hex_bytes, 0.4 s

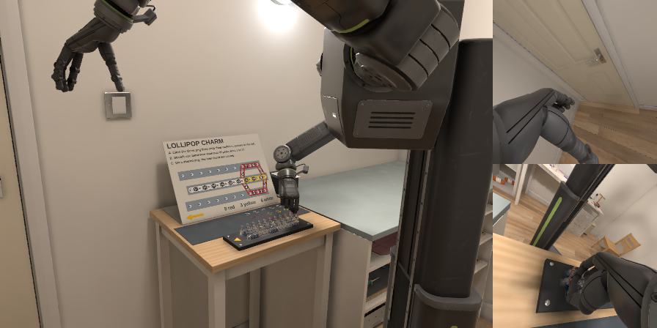R 162 425 1080, 0 100 0, 8 0 -100, 0, tips 15 36 92, 17 43 93, 6 37 53, -8 36 47, -18 35 42. L -281 5 636, 0 100 0, 100 0 -8, 81, tips 13 10 103, 18 -89 104, 3 -89 105, -11 -90 102, -24 -88 86. Base. Camera 466, 0 23 97, 100 -1 0

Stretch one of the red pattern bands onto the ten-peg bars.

7DF8118067FD7ECB08FFF800800800800800800800800800800800800800800800800800800800800800000800800800800800800800800800800800800800800800800800800
